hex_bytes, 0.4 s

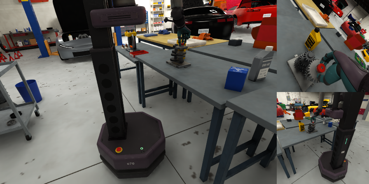R 313 214 1144, 1 100 0, 67 -1 74, 34, tips 15 22 125, 24 72 126, 6 71 125, -10 40 66, -21 39 59. Base. Camera 1059, -3 47 88, 100 7 0

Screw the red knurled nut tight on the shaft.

80F80A7FF800800800AAC8018218008017E68068017EE7FD800800800800800800800800800
